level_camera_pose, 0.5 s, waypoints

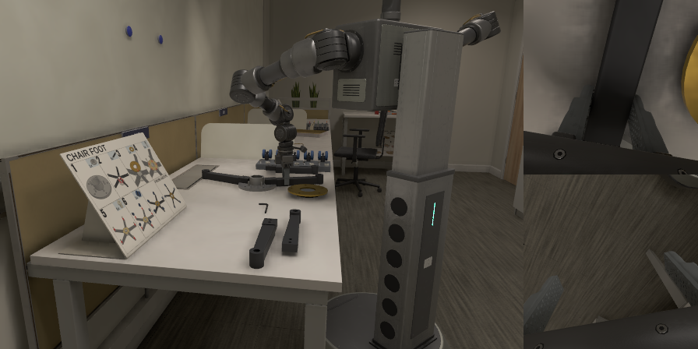R 806 120 1858, 0 100 0, -82 0 -58, 110. L 105 407 1565, 2 100 0, 11 0 -99, 37. Base. Camera 429, 0 24 97, 100 0 0
R701530714500600500418500442110 L526602641502600500511500401037 B500500500

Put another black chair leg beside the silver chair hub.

L526600641502600500511500401050
